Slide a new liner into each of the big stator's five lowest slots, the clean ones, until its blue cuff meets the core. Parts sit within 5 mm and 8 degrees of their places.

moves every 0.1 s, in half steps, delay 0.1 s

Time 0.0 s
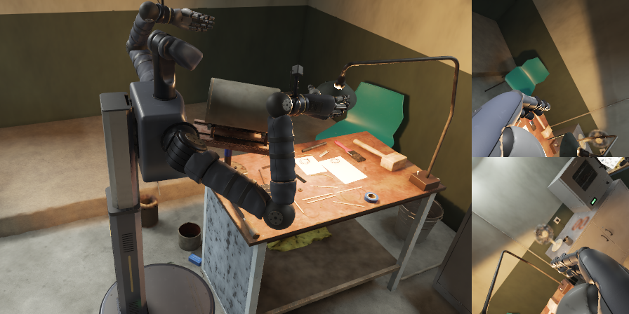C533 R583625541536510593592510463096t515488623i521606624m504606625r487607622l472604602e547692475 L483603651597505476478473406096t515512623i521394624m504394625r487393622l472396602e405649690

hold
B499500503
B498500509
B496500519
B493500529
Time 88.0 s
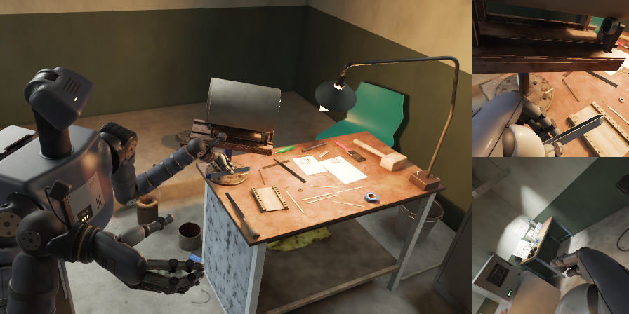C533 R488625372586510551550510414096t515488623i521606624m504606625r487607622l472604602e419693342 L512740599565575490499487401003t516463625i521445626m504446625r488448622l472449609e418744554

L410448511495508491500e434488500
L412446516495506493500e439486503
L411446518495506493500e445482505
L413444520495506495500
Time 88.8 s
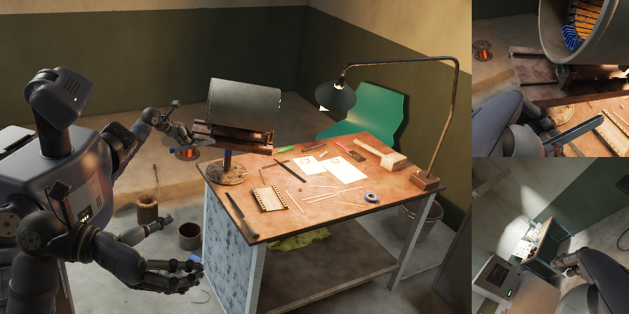C533 R488625372586509551550510414096t515488623i521606624m504606625r487607622l472604602e419693342 L474715607570568478489480403003t516463625i521445626m504446625r488448621l472449609e393736558

L429444554496504503500t500489497r500501500
L440442563495502507500
L455442571493502511500
L486448581492504517500
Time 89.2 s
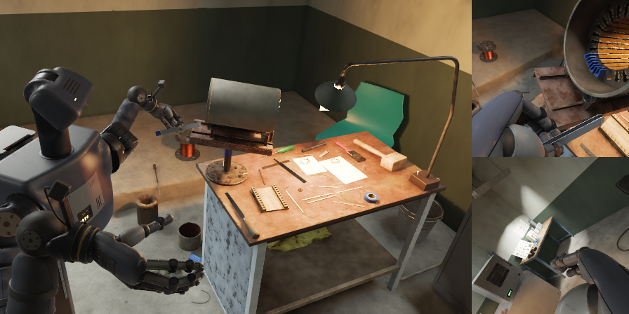C533 R488625372586509551550510414096t515488623i521606624m504606625r487607622l472604602e419693342 L459703620567570473487475404003t516464625i521445626m504446625r488447622l472449609e388727568

L520456583491506523500
L556474569490508529500
L577494550492510533500
L573506531494510530500
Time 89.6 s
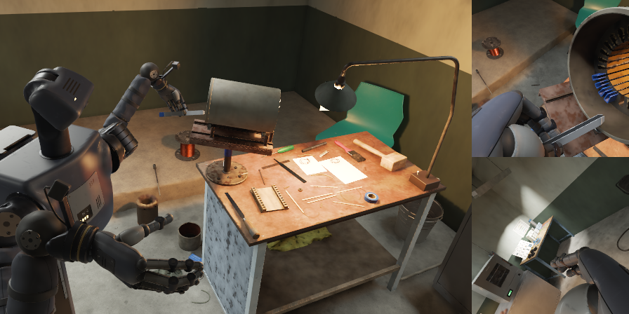C533 R488625372586509551550510414096t515488623i521606624m504606625r487607622l472604602e419693342 L465695635551578464487466407003t516464625i521445626m504446625r488447622l472449609e393707587

L558510517497506522500
L539508507499502512500
R498498500 L524504501
L510502499
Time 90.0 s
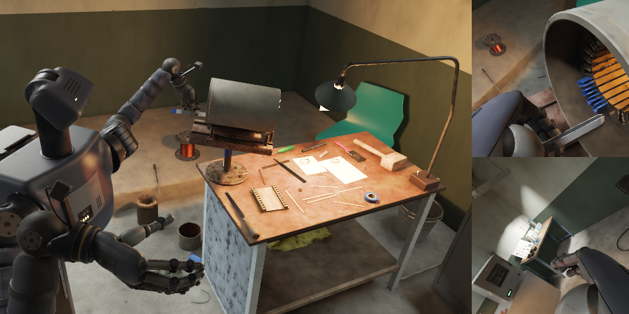C533 R488625372586510551550510414096t515488623i521606624m504606625r487607622l472604602e419693342 L476697638538583460488461409003t516464625i521445626m504446625r488447622l472449609e403697596

hold
hold
L502500500500500500500
L506500503495500505500t500489496r500502499
L510500503491498509500
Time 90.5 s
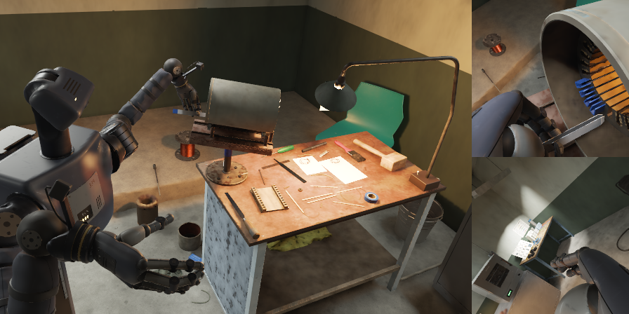C533 R488625372586510551550510414096t515488623i521606624m504606625r487607622l472604602e419692342 L477697638538583460488462408003t516464625i521445626m504446625r488447622l472449609e404696596

L512500501491498505500
L510500499
L508500499500500500500
L508500499
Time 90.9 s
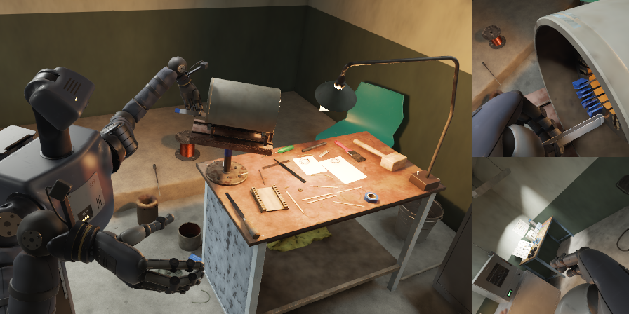C533 R488625372586510551550510414096t515488623i521606624m504606625r487607622l472604602e419692342 L479697639535582456490456411003t516464625i521445626m504446625r487448622l472449609e408694598

L510500499
L512502501
L512502501
L510500499
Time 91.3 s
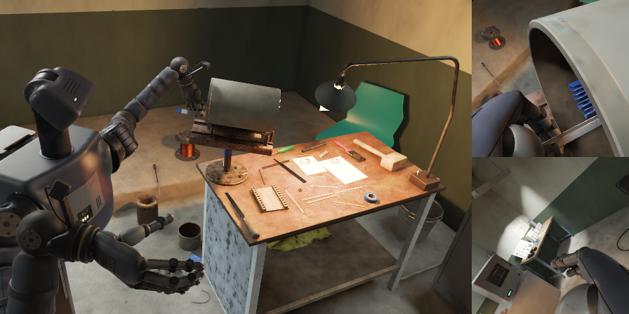C533 R488625372586510551550510414096t515488623i521606624m504606625r487607622l472604602e419692342 L481697639535583456490457410003t516464625i521445626m504446625r487448622l472449609e409693598

L508500499
L508500499e500492502
hold
hold
